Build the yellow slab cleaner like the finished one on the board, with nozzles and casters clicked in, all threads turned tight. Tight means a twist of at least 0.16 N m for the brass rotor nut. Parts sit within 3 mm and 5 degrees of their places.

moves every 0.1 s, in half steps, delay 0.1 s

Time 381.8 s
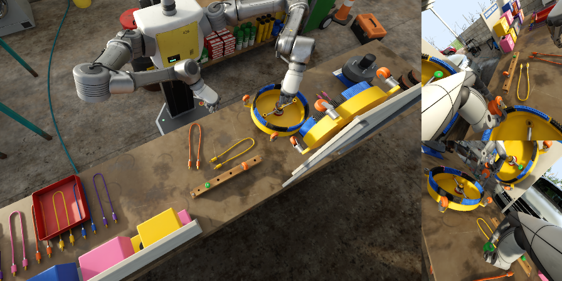C563 R497705402500600500586500449009t516533633i517568636m507548568r489546560e400629372 L576689403501600499528501596020t514476634i516428635m507452567r489454560e594641515

R500508522t502518494 L541502614502536502500t500480495
Rt501512497i502486496 L541506612504536502500t500480495
R496500500500498500500t500507499i501491498 L541510612504536502500t500480495e485494566
Rt500507498 L541516614502536500500t500480495
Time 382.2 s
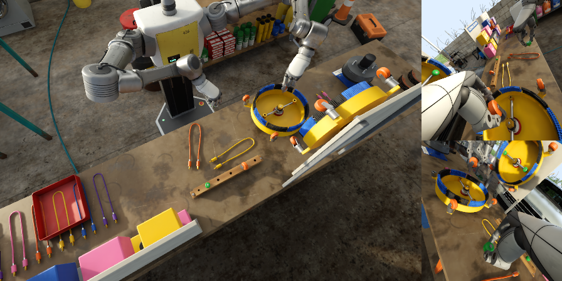C563 R498706408500600500586500449009t516533633i517568636m507548568r489546560e405630372 L586689427500600499552501585020t514476634i516428635m507452567r489454560e592641534

Rt501508498i501492498 L541526612502536500500t500480495
Rt501509498 L538536606504536502500t500480495
L535548595504534502500t500480495
L527558578502530500500t500480495
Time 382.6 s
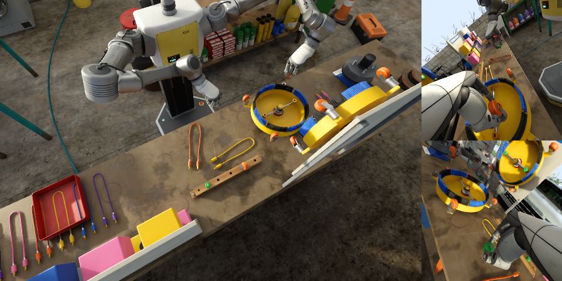C563 R498706408500600500586500450010t516532634i516569636m507548568r489546560e405630372 L595695450500600499573501569020t514476634i516428635m507452567r489454560e588640548

L518562556502526500500t500480495
L512558537502520500500t500480495
L504546520502516500500t500480495
L501534512502512500500t499480495
